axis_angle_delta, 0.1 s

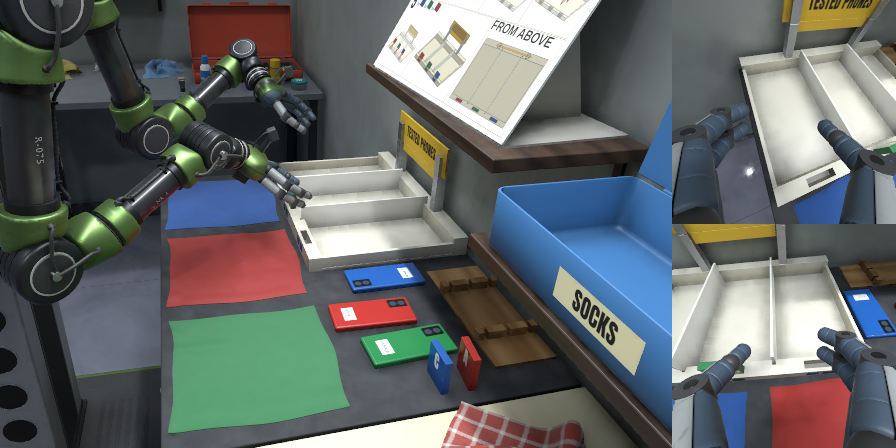R 471 9 112, 81 -1 -58, 1 -100 2, 73, tips 0 -46 145, 12 45 147, -12 44 147. L 548 332 146, 71 -31 -63, -36 -93 4, 75, tips 0 47 146, 12 -46 147, -12 -46 147. Base. Camera 274 -1083 625, 22 85 -47, 97 -23 3

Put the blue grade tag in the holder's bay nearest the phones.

right position: 0.9 -6.6 0.5; rotation: 0.39 -0.90 -0.17 0.6; gripper: 7.4; thumb: 0.0 0.1 0.1; index: 0.0 0.0 0.0; middle: 0.0 0.0 0.0
left position: 0.0 0.0 0.0; gripper: 7.6; thumb: 0.0 0.0 0.0; index: 0.0 -0.1 0.0; middle: 0.0 -0.1 0.0
